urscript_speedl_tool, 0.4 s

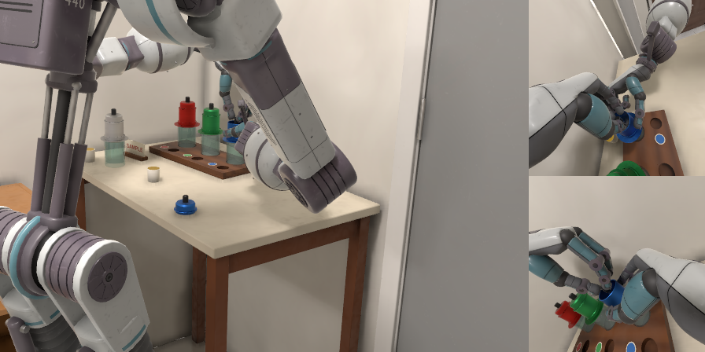R -55 467 1899, -61 25 75, 78 0 63, 30, tips 22 21 153, 23 89 155, 9 56 79. L -63 417 1903, -3 100 0, -90 -2 43, 9, tips 21 -43 152, 34 -75 154, 9 -72 153. Base. Camera 581, 1 30 95, 100 -4 0

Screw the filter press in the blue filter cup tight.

speedl(in_tool([0.000, 0.000, 0.000, 0.00, 0.00, 0.00]), a=5) # right
rq_move(222) # right
set_thumb([0.000, 0.000, 0.000]) # right
set_index([0.000, 0.000, 0.000]) # right
set_middle([0.000, 0.000, 0.000]) # right
speedl(in_tool([0.001, 0.001, -0.002, -0.01, 0.00, -1.78]), a=5) # left
rq_move(239) # left
set_thumb([0.001, -0.003, -0.002]) # left
set_index([0.000, 0.000, 0.000]) # left
set_middle([0.000, 0.000, 0.000]) # left
set_base([0.000, 0.000, 0.000])
